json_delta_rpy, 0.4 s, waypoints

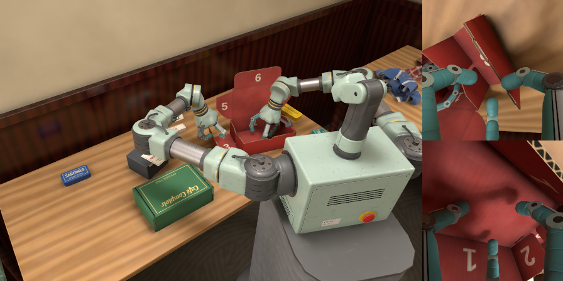R 532 35 809, -2 26 -96, -19 95 26, 74, tips 0 -45 146, 39 22 147, -39 23 146. L 514 239 857, 5 -41 -91, -11 90 -41, 39, tips 0 21 128, 27 -16 132, -27 -16 132. Base. Camera -542 457 1796, 73 -14 -67, -18 -98 0

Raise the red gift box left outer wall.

{"right": {"position": {"x": -2.4, "y": 1.9, "z": -10.5}, "rotation": {"roll": 1.5, "pitch": 0.7, "yaw": 0.1}, "grip": 0.54, "thumb": {"thumb_x": 0.0, "thumb_y": -4.4, "thumb_z": 1.8}, "index": {"index_x": 0.2, "index_y": 0.4, "index_z": 0.2}, "middle": {"middle_x": 0.7, "middle_y": -0.1, "middle_z": -0.6}}, "left": {"position": {"x": -0.3, "y": -1.6, "z": -2.4}, "rotation": {"roll": -0.5, "pitch": 0.2, "yaw": 0.0}, "grip": 0.32, "thumb": {"thumb_x": 0.0, "thumb_y": 10.3, "thumb_z": 6.9}, "index": {"index_x": 0.1, "index_y": 0.0, "index_z": -0.1}, "middle": {"middle_x": -0.1, "middle_y": 0.0, "middle_z": -0.1}}}
